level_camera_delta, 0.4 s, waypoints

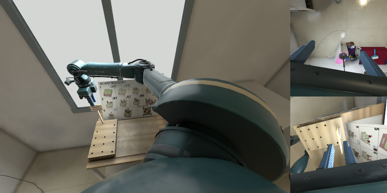R -302 406 432, 0 100 0, -15 0 99, 24. L -385 233 -236, 1 100 0, -8 0 -100, 110. Base. Head -57 40. Camera 653, 0 64 77, 100 0 0

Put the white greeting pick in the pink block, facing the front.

R504546502500500501500 L500500500 B500500500
